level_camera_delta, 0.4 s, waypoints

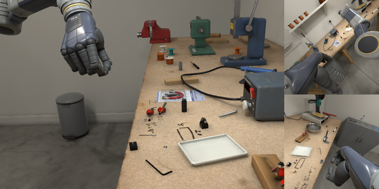R -83 157 553, 36 93 0, -9 3 -100, 5, tips 17 31 106, 19 58 106, 6 44 74, -10 40 66, -22 39 59. L -356 17 998, 4 100 -8, -95 6 31, 96, tips 15 12 123, 21 -106 124, 4 -106 125, -13 -107 122, -28 -104 102. Camera 298, -2 35 94, 100 7 0

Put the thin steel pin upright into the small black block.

R545573492497499488498t500503500i499502501m500500500r500500500l501500501 L500500500
